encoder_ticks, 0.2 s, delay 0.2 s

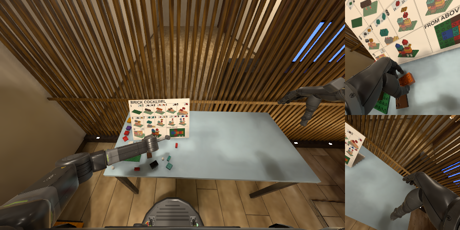R joints 31 102 -22 110 -88 60 -162, 395 -470 444, 0 0 -100, 100 0 0, 96, tips 15 -12 123, 21 106 124, 4 106 125, -13 107 122, -28 104 102. L joints 43 26 -81 83 11 -73 96, 476 139 30, 0 0 -100, -91 -42 0, 24, tips 15 -20 124, 15 -74 126, 7 -44 74, -10 -40 66, -21 -39 59. Torso joints 385. Base. Head 0 46. Camera 72 -3 759, 69 0 -72, 0 -100 0
2403,3204,1799,3303,1045,2733,205,96,15,-12,123,21,106,124,4,106,125,-13,107,122,-28,104,102,2539,2345,1122,2993,2170,1212,3145,24,15,-20,124,15,-74,126,7,-44,74,-10,-40,66,-21,-39,59,385,0,0,2048,2048,2570

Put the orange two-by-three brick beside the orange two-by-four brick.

2403,3204,1800,3303,1045,2734,206,96,15,-12,123,21,106,124,4,106,125,-13,107,122,-28,104,102,2531,2339,1121,2976,2161,1226,3149,13,15,-27,124,15,-65,125,7,-44,73,-10,-40,66,-21,-39,60,385,0,0,2048,2047,2570
